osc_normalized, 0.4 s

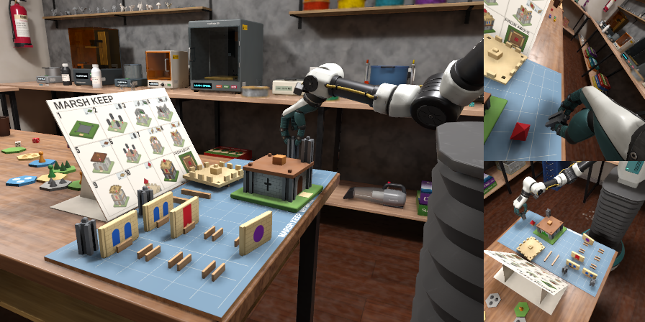R 536 -564 111, 0 -1 -100, 93 -37 0, 19, tips 15 28 124, 23 62 125, 6 62 126, -10 40 60, -21 40 55. Base. Camera 184 507 357, 43 -86 -27, -90 -44 0

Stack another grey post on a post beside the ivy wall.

[0.042, 0.472, 0.225, 0.001, 0.004, 0.237, 0.93, 0.008, 0.040, -0.018, 0.000, -0.015, -0.007, 0.000, -0.023, -0.013, 0.001, 0.005, -0.014, -0.004, 0.008, -0.015, 0.000, 0.000, 0.000]
